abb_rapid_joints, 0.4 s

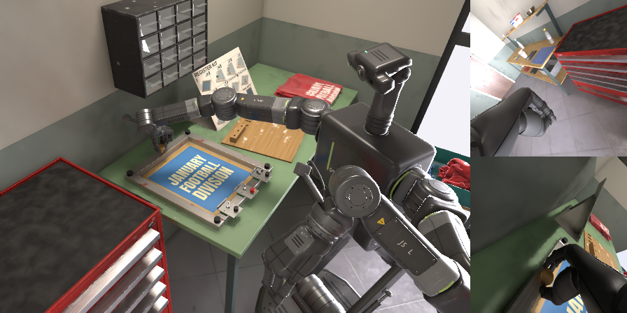R joints 83 55 -98 35 68 -95 121, 423 -684 59, 0 0 -100, -76 -65 0, 32, tips 12 22 125, 24 69 126, 6 69 126, -10 43 56, -22 41 51. L joints 105 48 -62 98 75 -100 44, 505 246 401, 0 0 -100, -100 0 0, 0, tips 13 -49 121, 21 -45 123, 5 -50 125, -12 -51 122, -28 -88 110. Torso joints 284. Base. Camera 780 520 975, -41 -67 -61, -87 49 5
T_ROB_R: MoveAbsJ [82.8,55.4,-98.1,35.5,68.3,-94.8,121.5], vmax, fine, tool0;
T_ROB_R: g_MoveTo 32.0;
T_ROB_R: Set_thumb [12.1,21.9,124.6];
T_ROB_R: Set_index [23.6,69.0,125.5];
T_ROB_R: Set_middle [6.2,68.7,125.9];
T_ROB_R: Set_ring [-10.2,42.8,55.7];
T_ROB_R: Set_little [-22.1,41.5,50.7];
T_ROB_L: MoveAbsJ [104.6,48.4,-62.1,98.1,74.8,-100.4,44.1], vmax, fine, tool0;
T_ROB_L: g_MoveTo 0.0;
T_ROB_L: Set_thumb [13.0,-49.2,121.0];
T_ROB_L: Set_index [20.9,-45.0,123.2];
T_ROB_L: Set_middle [5.1,-50.4,124.7];
T_ROB_L: Set_ring [-12.1,-50.8,121.7];
T_ROB_L: Set_little [-27.6,-88.1,109.6];
Set_torso [284.2];
Set_base [0.0,0.0,0.0];

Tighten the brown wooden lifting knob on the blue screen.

T_ROB_R: MoveAbsJ [84.1,70.5,-99.2,64.5,58.0,-81.9,107.0], vmax, fine, tool0;
T_ROB_R: g_MoveTo 38.8;
T_ROB_R: Set_thumb [14.6,20.1,124.6];
T_ROB_R: Set_index [23.6,73.5,125.6];
T_ROB_R: Set_middle [6.2,74.4,125.8];
T_ROB_R: Set_ring [-10.2,41.1,61.4];
T_ROB_R: Set_little [-21.3,38.5,57.4];
T_ROB_L: g_MoveTo 0.6;
T_ROB_L: Set_thumb [21.1,-82.4,98.2];
T_ROB_L: Set_index [19.0,-27.4,113.1];
T_ROB_L: Set_middle [4.9,-38.3,118.3];
T_ROB_L: Set_ring [-12.2,-51.2,121.8];
T_ROB_L: Set_little [-27.5,-87.5,110.1];
Set_base [-0.2,0.0,0.0];
